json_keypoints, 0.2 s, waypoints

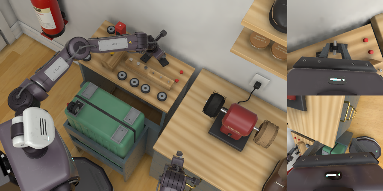R 510 -248 984, 33 27 -91, -64 -65 -42, 110. L 772 306 916, 50 4 -87, 7 -100 0, 37. Base. Camera 188 -439 2448, 23 34 -91, 87 -49 3
{"right": {"points": [471.2, -280.2, 1092.9, 551.8, -205.8, 1011.7, 469.1, -289.7, 956.8]}, "left": {"points": [712.9, 301.4, 1019.9, 774.4, 277.1, 915.7, 770.6, 334.3, 915.9]}, "base": [0.0, 0.0, 0.000]}

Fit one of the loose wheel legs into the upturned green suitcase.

{"right": {"points": [471.2, -280.0, 1093.0, 551.8, -205.6, 1011.8, 469.0, -289.5, 956.8]}, "left": {"points": [712.6, 302.3, 1007.9, 773.1, 295.6, 903.9, 771.7, 315.9, 903.8]}, "base": [0.0, -0.1, 0.000]}
